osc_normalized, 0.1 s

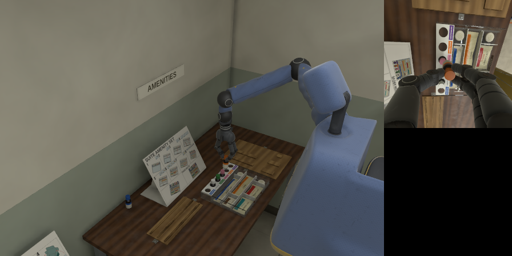R 650 -403 184, -7 1 -100, -100 0 7, 13, tips 0 -18 176, 15 17 178, -15 18 177. Base. Camera -95 1083 1365, 47 -72 -52, -84 -55 0

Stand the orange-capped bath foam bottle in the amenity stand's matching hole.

[0.026, -0.070, -0.083, 0.000, 0.000, 0.000, 1.00, 0.000, 0.000, 0.000, 0.000, 0.000, 0.000, 0.000, 0.000, 0.000, 0.000, 0.000, 0.000]
